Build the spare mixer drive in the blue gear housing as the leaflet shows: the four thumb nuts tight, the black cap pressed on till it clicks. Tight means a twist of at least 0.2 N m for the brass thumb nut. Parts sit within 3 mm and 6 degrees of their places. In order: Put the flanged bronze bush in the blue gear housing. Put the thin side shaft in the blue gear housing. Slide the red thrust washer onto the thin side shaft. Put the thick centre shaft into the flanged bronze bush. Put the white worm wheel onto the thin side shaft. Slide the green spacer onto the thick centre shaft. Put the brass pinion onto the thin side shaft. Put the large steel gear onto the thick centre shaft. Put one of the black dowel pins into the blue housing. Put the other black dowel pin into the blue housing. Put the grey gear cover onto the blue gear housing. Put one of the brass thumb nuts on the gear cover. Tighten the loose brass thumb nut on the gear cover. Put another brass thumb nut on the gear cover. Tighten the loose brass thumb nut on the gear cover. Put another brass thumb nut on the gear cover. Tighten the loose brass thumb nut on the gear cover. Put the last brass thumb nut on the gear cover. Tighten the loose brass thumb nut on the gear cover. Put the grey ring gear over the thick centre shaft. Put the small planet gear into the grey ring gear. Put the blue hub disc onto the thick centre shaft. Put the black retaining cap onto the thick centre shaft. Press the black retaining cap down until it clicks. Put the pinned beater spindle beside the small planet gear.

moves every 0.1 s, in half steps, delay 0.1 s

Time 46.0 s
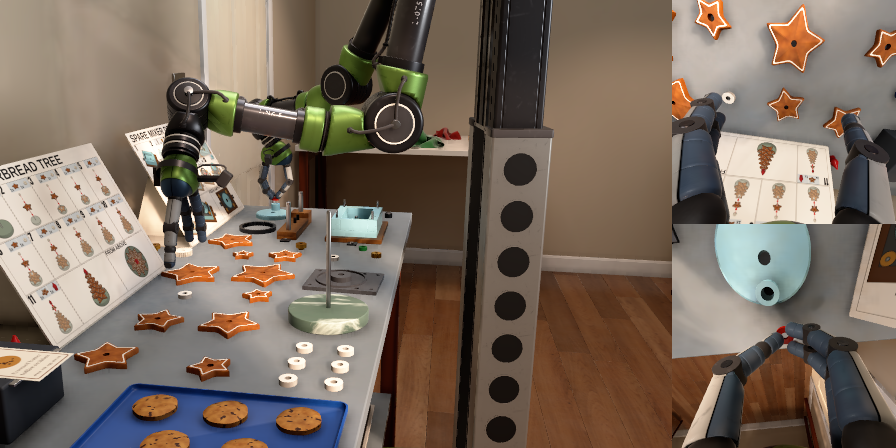C514 R454599735494600504401494513002t500491645i512510646m488510646e506519685 L436578523500600500493500400126t500575645i512426647m488426647e524528547

hold
Rm500497499
hold
hold
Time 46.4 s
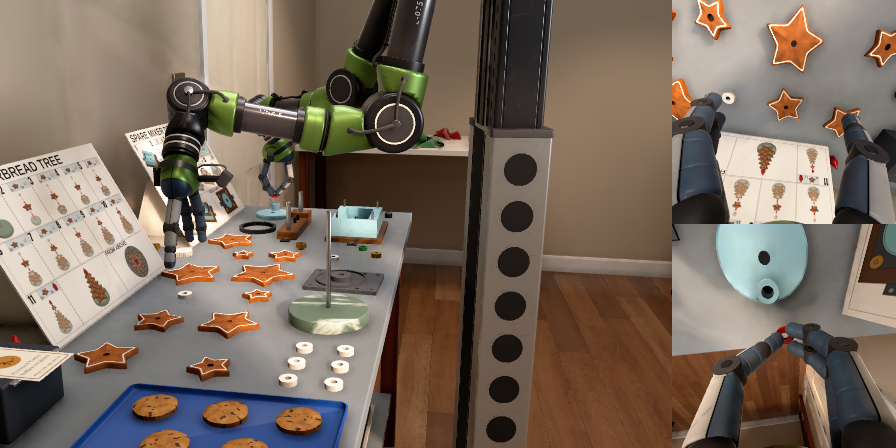C514 R454597735491599506401490512002t500491645i512510646m488510646e509521682 L436578523500600500493500400126t500575645i512426647m488426647e523528547

Rt500505498
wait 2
R503494497500492500500 L514496501
R502490499500484500500 L525492505
R502486499500470497500 L546492510
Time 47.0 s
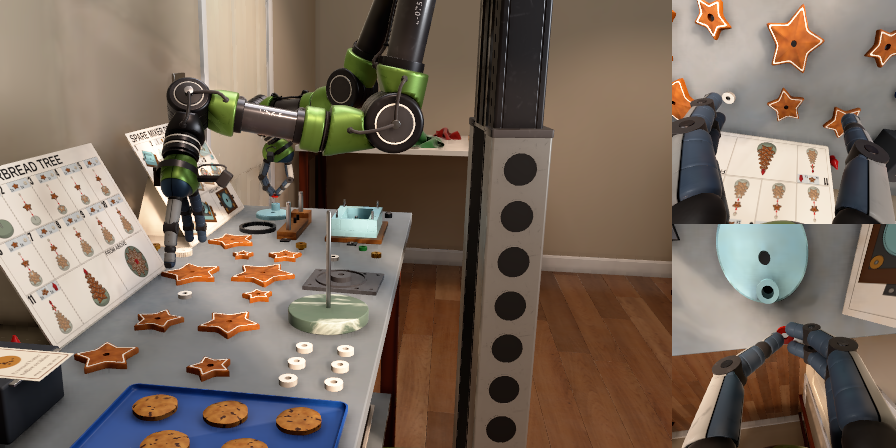C514 R454597735491599506401490511002t500491645i512510646m488511646e509521682 L436578523500600500493500400126t500575645i512426647m488426647e524528547

R503482500499458496500 L566494514
R503478500499444496500 L580500518
R502476499498432494500 L582504518
R502476499499422493500 L570510516
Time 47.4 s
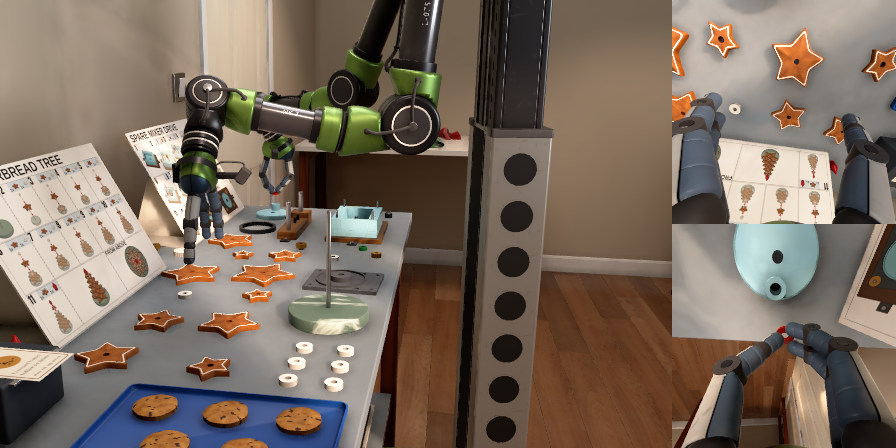C514 R454594735492600503401492490002t500491645i512510646m488511646e510522681 L445576525500600500493500400126t500575645i512426647m488426647e533529548

R502476499501416492500 L550512512
R502476499502416490500 L529510506
R500474500502418490500
R502476499503426492500
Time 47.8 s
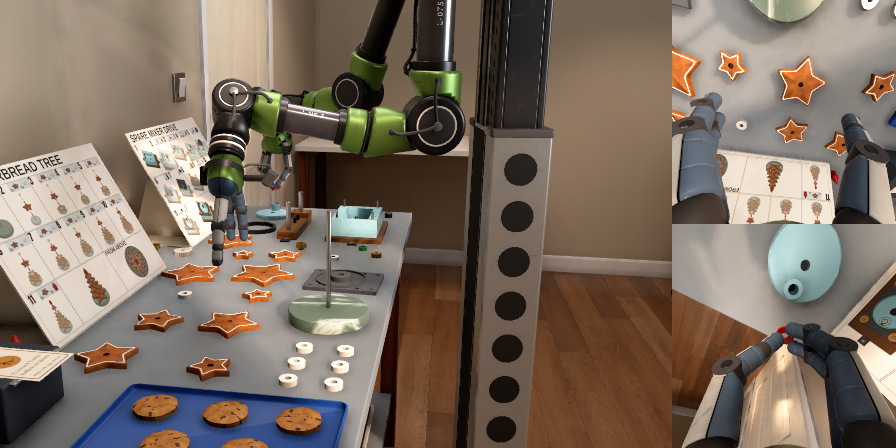C514 R454591735495600499415495448002t500491645i512510646m488511646e513523677 L455578527500600500493500400126t500575645i512426647m488426647e542529549

R502478499503438495500
R503484497502452496500
R502488499503466497500
R502494499502480499500
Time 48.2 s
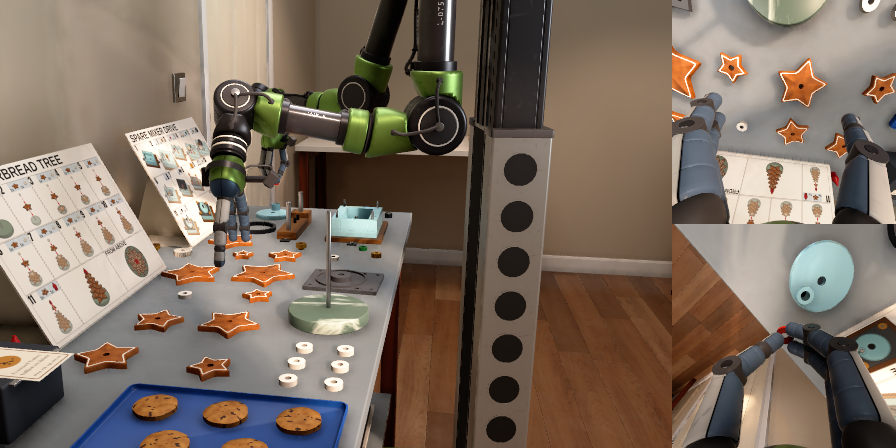C514 R454587735500600500440499420002t500491645i512510646m488511646e516525674 L455578527500600500493500400126t500575645i512426647m488426647e542529549

hold
hold
hold
hold
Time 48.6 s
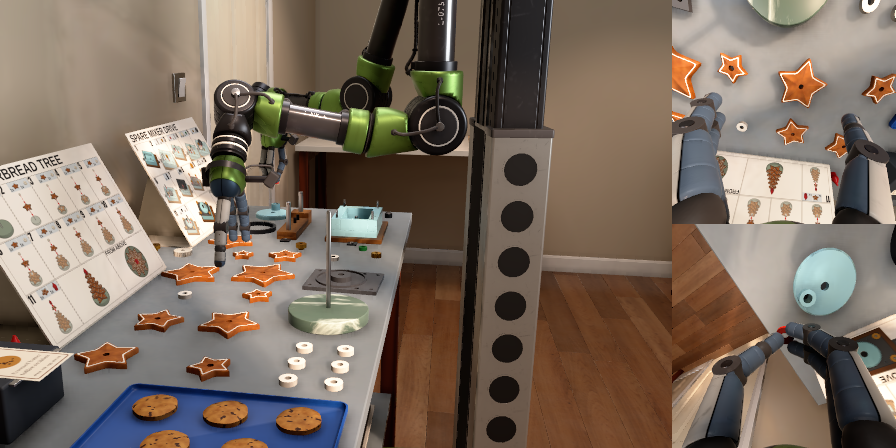C514 R454587735500600500447500415002t500491645i512510646m488511646e517525673 L455578527500600500493500400126t500575645i512426647m488426647e542529549

hold
hold
L503500497
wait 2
B498500500
B495501500
B494501500
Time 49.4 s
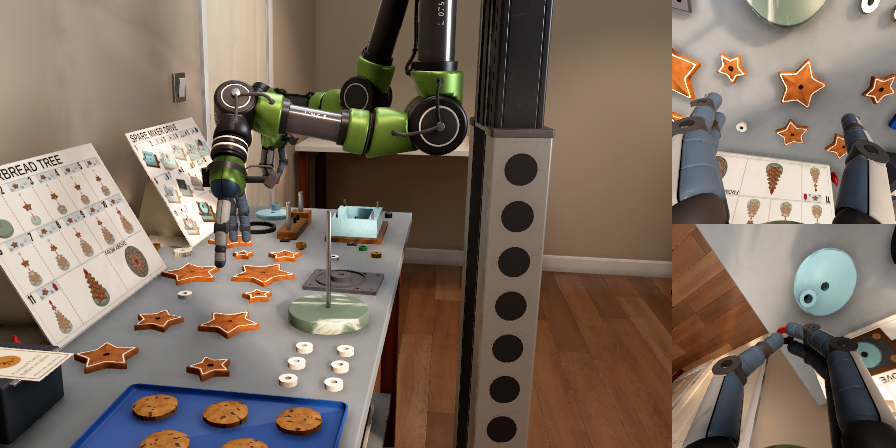C514 R454587735500600500447500415002t500491645i512510646m488511646e518525673 L455579527500600500493500400126t500575645i512426647m488426647e543529549

B497501500
B500506500
B502514500
B503523500
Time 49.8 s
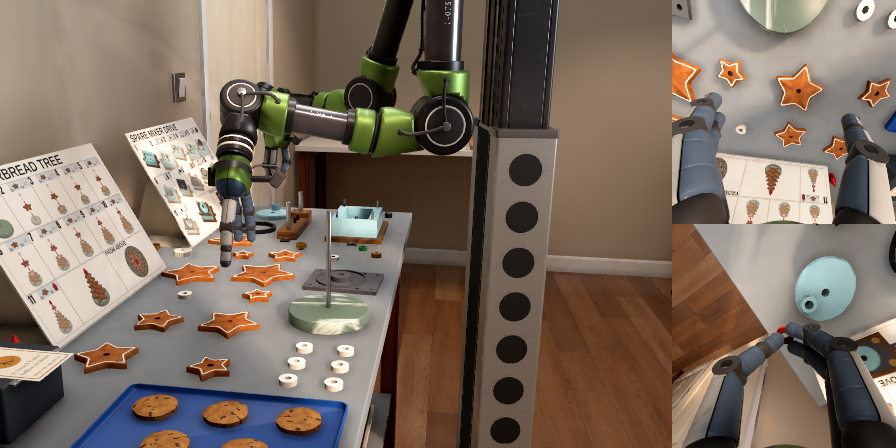C514 R457587734500600500447500415002t500491645i512510646m488511646e519525672 L457578526500600500493500400126t500575645i512426647m488426647e544529548

B505532500
B506541500
B507548500
B507553499
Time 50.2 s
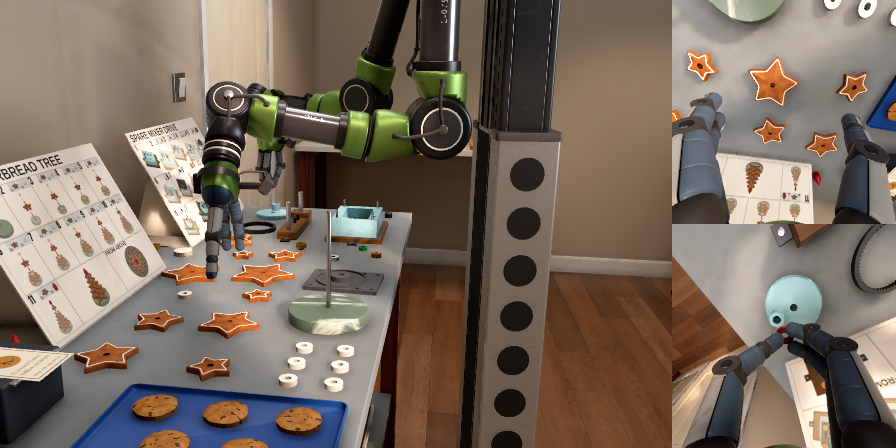C514 R453587718500600500447500415002t500491645i512510646m488511646e517525658 L454579510500600500493500400126t500575645i512426647m488426647e542529534

B508558499
B508562500
B509565500
B510567499
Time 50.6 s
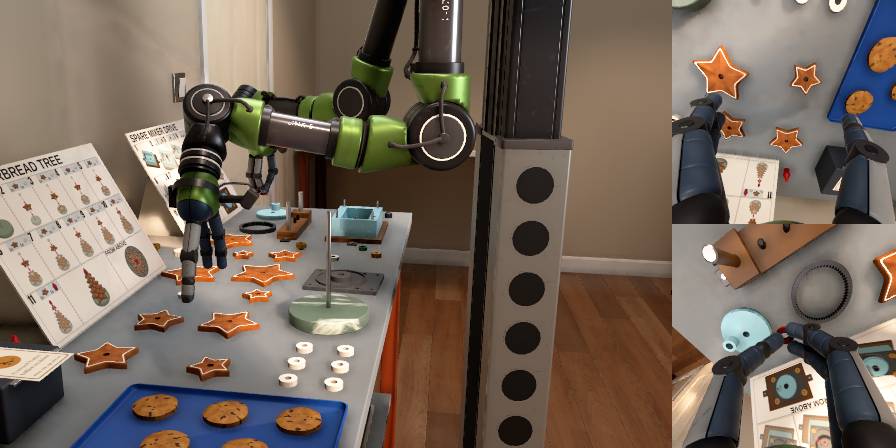C514 R450587692500600500447500415002t500491645i512510646m488511646e513525633 L450578485500600500493500400126t500575645i512426647m488426647e538529509

B510569499
B509568500
B509566500
B509563500
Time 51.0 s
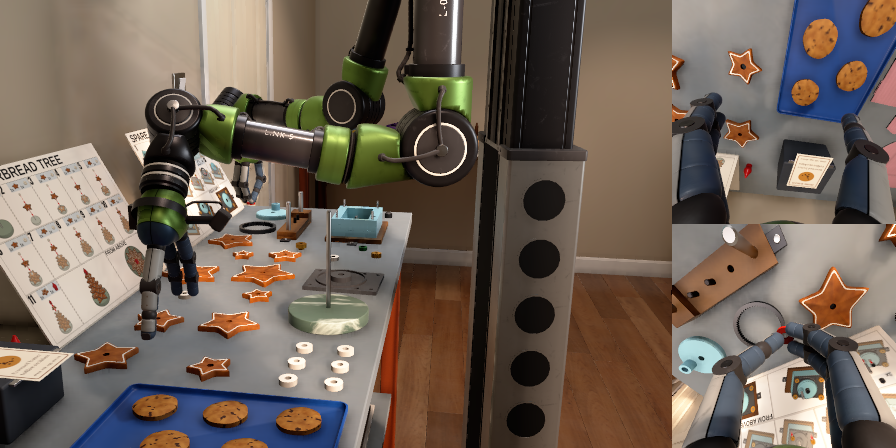C514 R445587662500600500446500416002t500491645i512510646m488511646e509525604 L445579454500600500493500400126t500575645i512426647m488426647e533529480

B508559500
R503500503 B507553500
B507547499
B506540499
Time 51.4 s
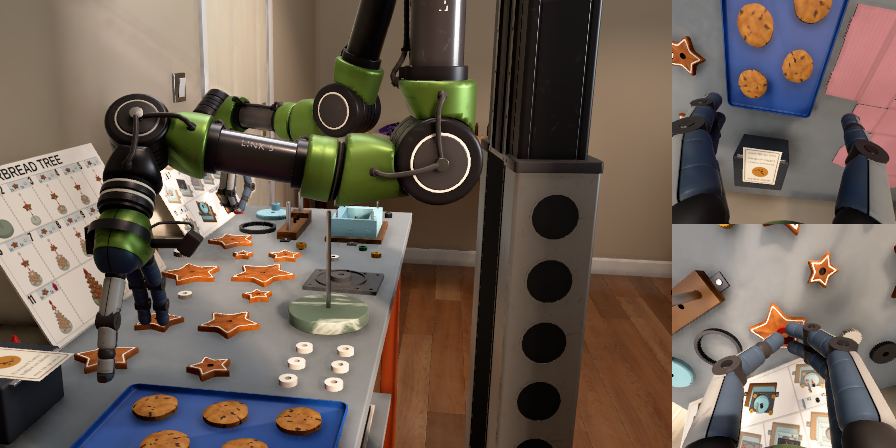C514 R442587637500600500446500416002t500491645i512510646m488511646e505525578 L442579429500600500493500400126t500575645i512426647m488426647e529529454

B504532500
B503524500
B502516500
hold
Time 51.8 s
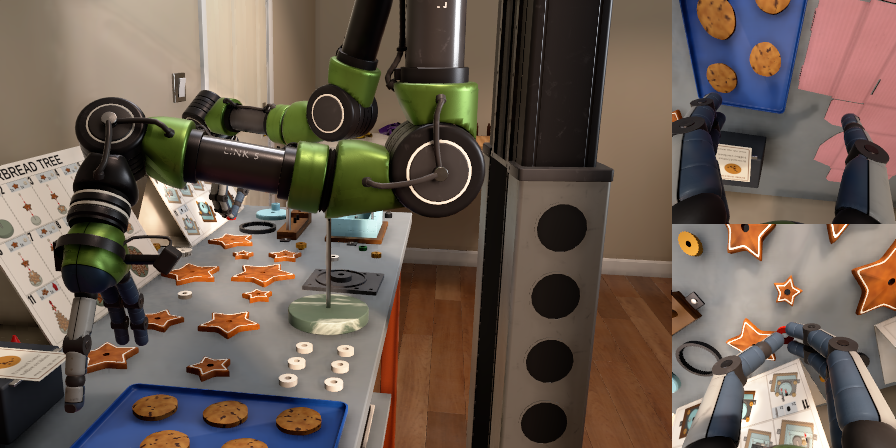C514 R440586624500600500446501416002t500491645i512510646m488511646e503525563 L439579416500600500493500400126t500575645i512426647m488426647e527529439

hold
hold
hold
hold
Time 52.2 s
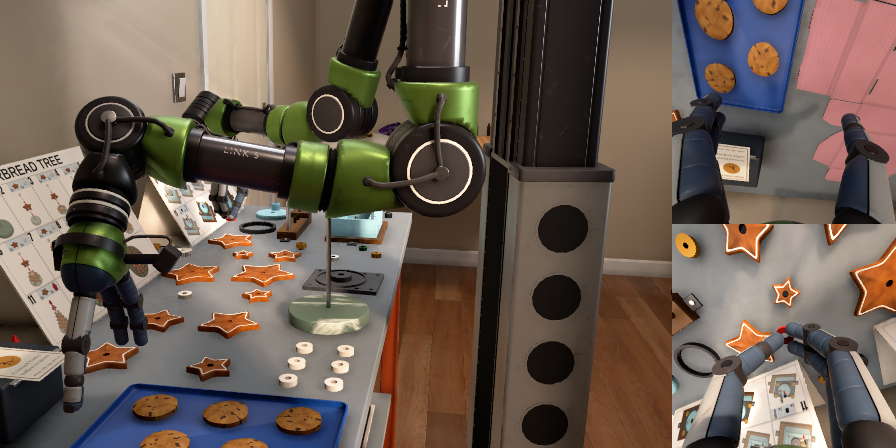C514 R440587624500600500446500416002t500491645i512510646m488511646e503525561 L440578416500600500493500400126t500575645i512426647m488426647e527529437

hold
R506486498
R515476505
R536468517
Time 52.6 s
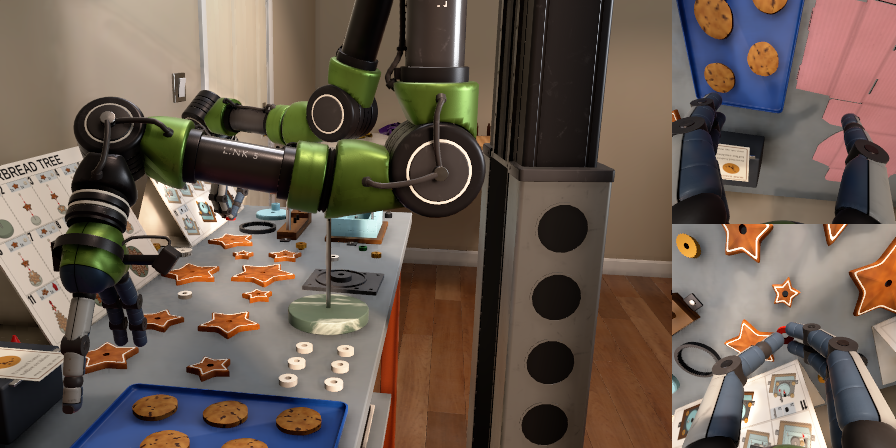C514 R440586624500600500446500416002t500491645i512510646m488511646e503525562 L439579416500600500493500400126t500575645i512426647m488426647e527529437

R556464528
R581464541500498500500
R602466549
R617468557500496500500
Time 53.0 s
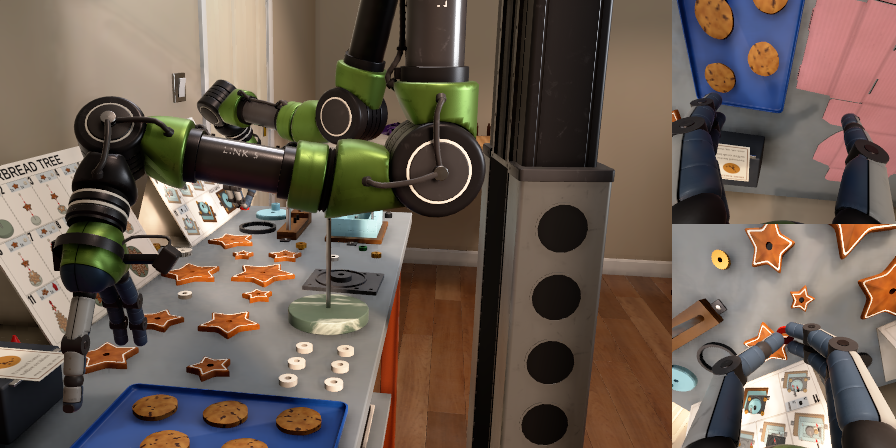C514 R449581629500600500447500415002t500491645i512510646m488511646e507526560 L439579416500600500493500400126t500575645i512426647m488426647e527529437

R628474561
R633478564502496499500
R636484567502496499500
R636488567502496499500
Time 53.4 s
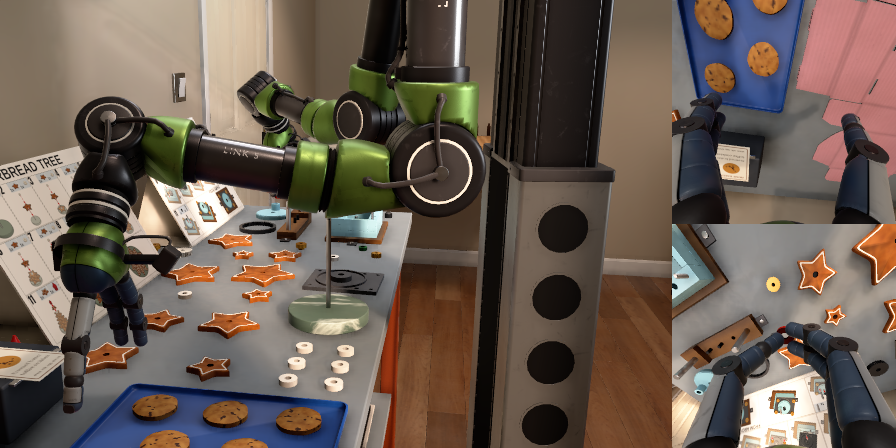C514 R469577639500600500448499414002t500491645i512510646m488511646e515528558 L440579416500600500493500400126t500575645i512426647m488426647e527529437

R637492569502496499500
R637498566
R636500567502496499500
R628506564
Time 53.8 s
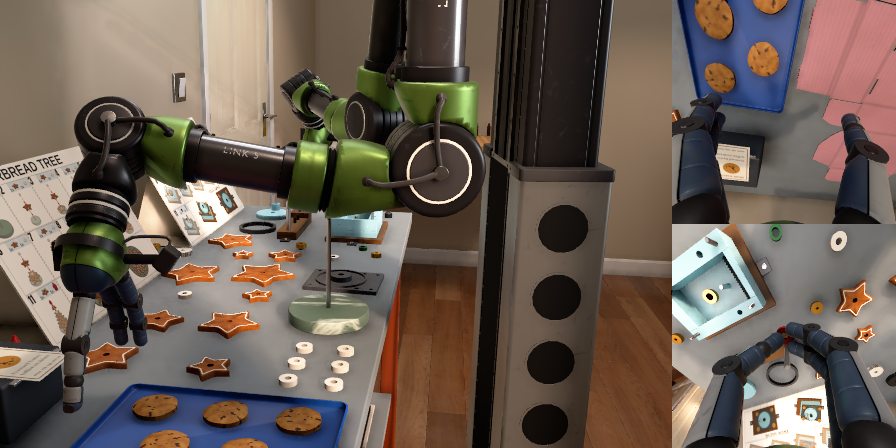C514 R491576650500600499450499413002t500491645i512510646m488511646e519528558 L440579416500600500493500400126t500575645i512426647m488426647e527529437

R617512557
R595520545
R571526533
R543530518
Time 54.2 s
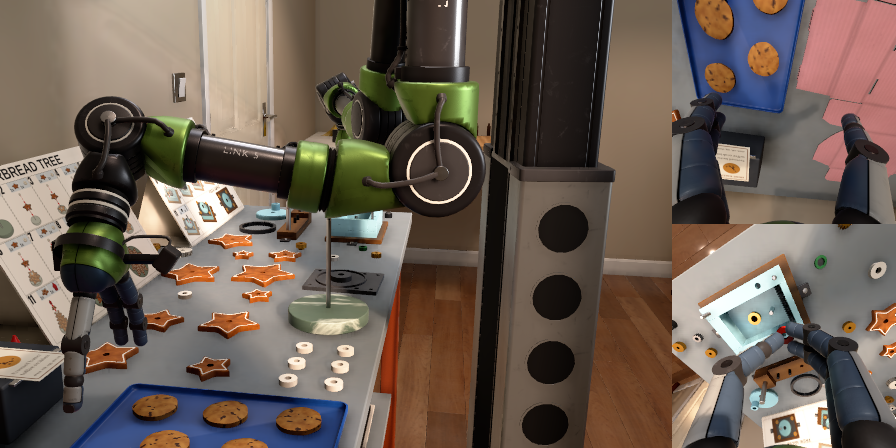C514 R509578660500600500451500413002t500491645i512510646m488511646e521528560 L440579416500600500493500400126t500575645i512426647m488426647e527529437

R521528508
R508520501
R503512500
R502506499501498502500
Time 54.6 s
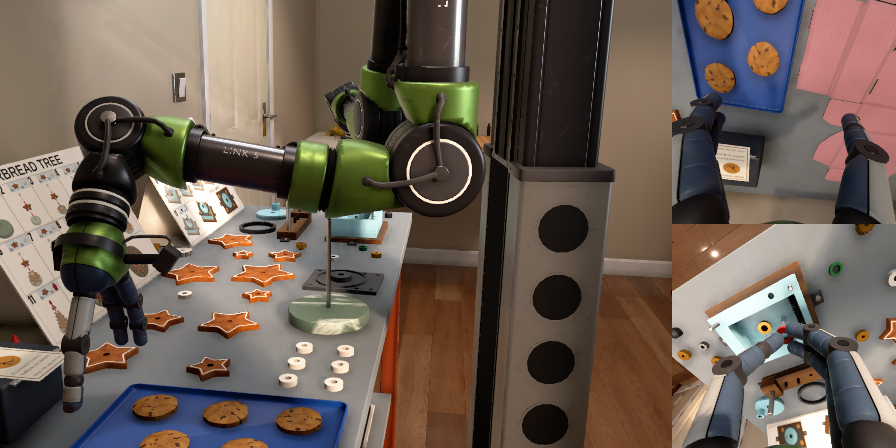C514 R512582662500600500451500413002t500491645i512510646m488511646e521528562 L439579416500600500493500400126t500575645i512426647m488426647e527529437

hold
hold
R502498499500500500500
hold
hold
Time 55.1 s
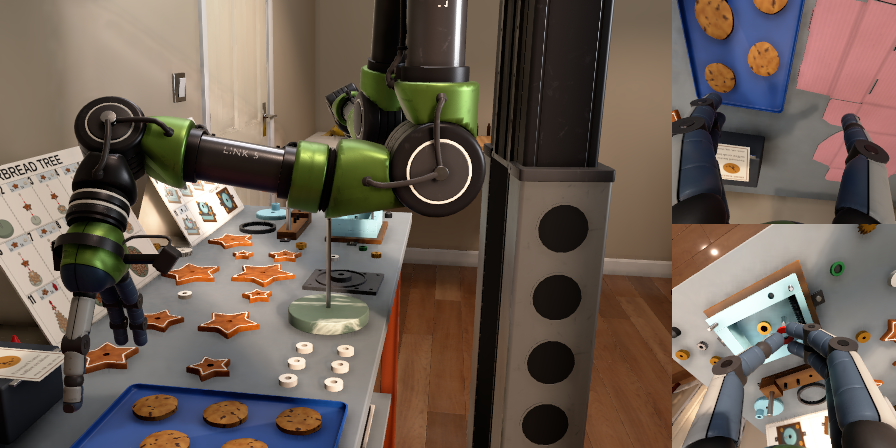C514 R512583662500600500452500412002t500491645i512510646m488511646e521528561 L440579416500600500493500400126t500575645i512426647m488426647e527529437

hold
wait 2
R501504502
R501512504
R501528504
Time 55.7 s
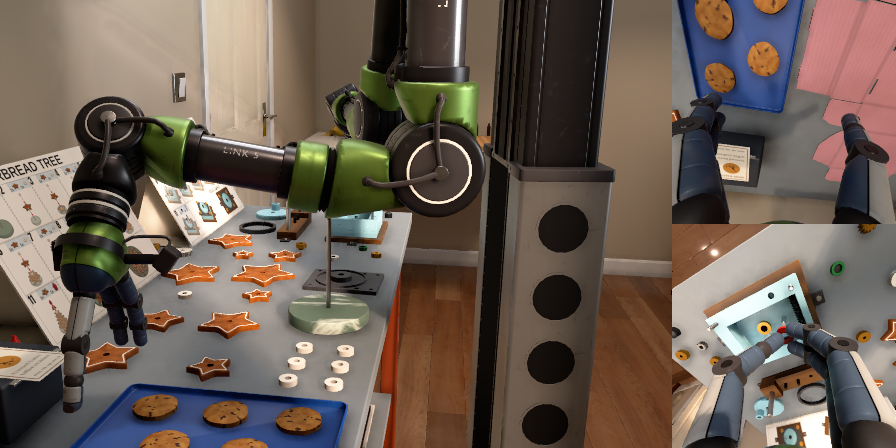C514 R512583662500600500452500412002t500491645i512510646m488511646e521528562 L439579416500600500493500400126t500575645i512426647m488426647e527529437

R500540503
R501540502
R502532499
R502520499
